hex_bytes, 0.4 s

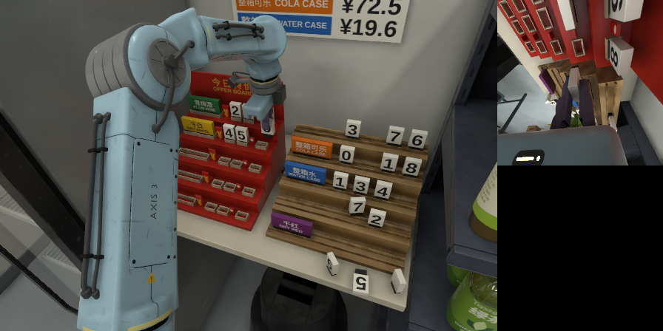R -2 466 643, 1 100 -1, 41 1 91, 11. Base. Camera 678, -7 69 72, 99 11 0

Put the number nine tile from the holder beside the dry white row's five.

91585B947800800800E6E800800800
